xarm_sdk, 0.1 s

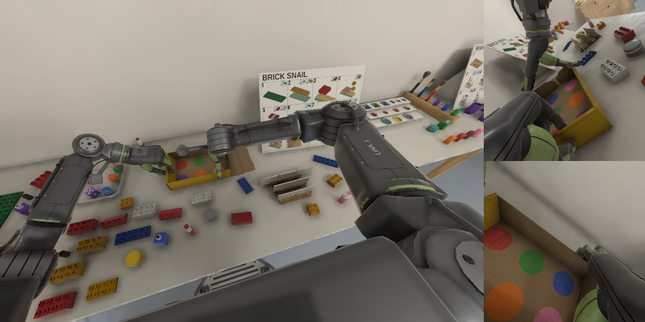R 495 -24 28, -3 2 -100, 100 1 -3, 96, tips 15 -37 106, 21 130 107, 4 130 108, -13 131 105, -31 124 85. L 489 152 31, 1 -28 -96, -1 96 -28, 1, tips 15 -37 122, 15 -61 125, 7 -45 63, -10 -43 56, -22 -42 51. Base. Head -15 51. Camera 93 -19 515, 60 -16 -78, -26 -97 0
right.set_servo_cartesian([494.7, -23.7, 27.6, -178.4, -1.2, 90.5])
right.set_gripper_position(850)
right.move_thumb(15.2, -36.5, 106.1)
right.move_index(21.1, 130.2, 106.6)
right.move_middle(3.9, 130.4, 108.1)
right.move_ring(-12.6, 130.8, 104.5)
right.move_little(-30.6, 123.9, 84.9)
left.set_servo_cartesian([489.3, 152.1, 30.7, -163.5, 0.3, -179.2])
left.set_gripper_position(6)
left.move_thumb(15.5, -37.3, 122.4)
left.move_index(15.5, -61.3, 124.8)
left.move_middle(6.5, -44.6, 62.6)
left.move_ring(-10.1, -43.1, 56.0)
left.move_little(-22.3, -42.1, 51.0)
base.move(0.0, 0.0, 0.0)
head.move(-15.1, 51.2)

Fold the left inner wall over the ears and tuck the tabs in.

right.set_servo_cartesian([491.9, -27.6, 8.6, -181.0, -0.4, 90.4])
right.move_thumb(15.4, -26.8, 112.8)
right.move_index(20.1, 124.7, 110.0)
right.move_middle(4.5, 130.4, 108.2)
right.move_ring(-12.6, 130.7, 104.6)
right.move_little(-30.8, 124.3, 83.4)
left.set_servo_cartesian([489.4, 152.9, 20.5, -163.6, 0.2, -179.2])
left.set_gripper_position(0)
left.move_thumb(16.5, -41.1, 121.3)
left.move_index(16.5, -53.9, 122.8)
left.move_middle(6.4, -44.6, 63.0)
left.move_ring(-10.2, -43.2, 56.0)
left.move_little(-22.0, -42.1, 50.9)
base.move(-0.1, -0.1, 0.0)
